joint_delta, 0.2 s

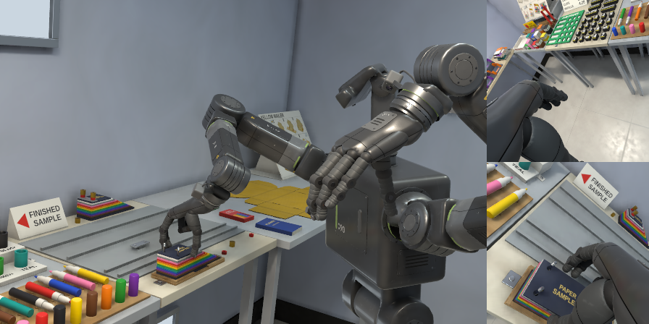R joints 123 28 -114 118 77 -94 134, 460 -141 70, 2 1 -100, 68 -73 1, 62, tips 15 8 125, 24 85 125, 6 85 125, -10 41 58, -22 40 53. L joints 19 112 24 88 110 -89 7, 381 494 354, 0 0 -100, -100 0 0, 96, tips 15 12 123, 21 -106 124, 4 -106 125, -13 -107 122, -28 -104 102. Torso joints 212. Base. Camera 788 1195 556, -32 -93 -19, -95 31 10

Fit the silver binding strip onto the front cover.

R511506509501508497481501t500499500i500499500m500500500r500500504l501499504
